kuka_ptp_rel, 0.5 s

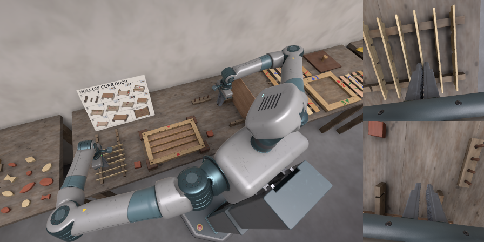R joints 90 59 -108 128 78 -76 -5, 463 -297 942, 0 0 -100, 97 -26 0, 14. L joints 65 70 -87 95 80 -71 -79, 532 524 855, 0 0 -100, -97 26 0, 3. Torso joints 787. Base. Camera 15 349 1904, 42 -31 -85, -57 -82 2

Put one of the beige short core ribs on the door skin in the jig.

R: PTP_REL {A1 0.00, A2 -0.05, A3 0.01, A4 -0.11, A5 0.06, A6 0.00, A7 -0.07}
L: PTP_REL {A1 2.43, A2 -0.33, A3 3.39, A4 14.50, A5 -1.40, A6 -7.79, A7 36.57}
L: GRIP(0.1)
